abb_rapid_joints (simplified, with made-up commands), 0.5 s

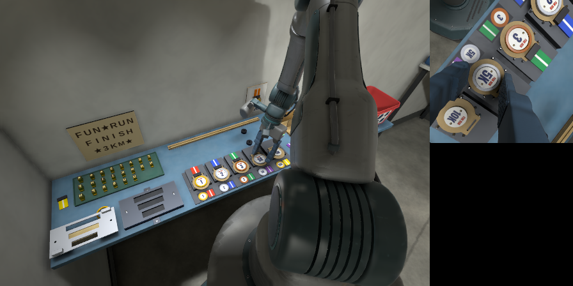R joints 52 57 105 26 30 7, 361 -337 54, 6 28 -96, 99 10 9, 47. Torso joints 211. Base. Camera 34 182 733, 51 -46 -73, -67 -74 0
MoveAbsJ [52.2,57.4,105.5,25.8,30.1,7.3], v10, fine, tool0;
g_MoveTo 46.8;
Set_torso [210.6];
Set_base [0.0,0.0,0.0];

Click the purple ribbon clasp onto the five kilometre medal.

MoveAbsJ [60.8,60.3,94.5,7.7,33.2,22.3], v300, fine, tool0;
g_MoveTo 38.2;
